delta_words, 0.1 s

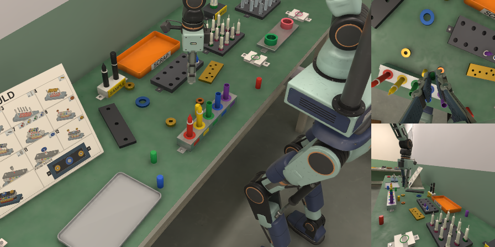R 26 914 1146, -1 100 0, -4 0 100, 13. Base. Camera 1051, 1 70 71, 100 -1 0

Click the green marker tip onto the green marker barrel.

R right 28 up 7 near 41 tipaway 0 close 6 B500500500
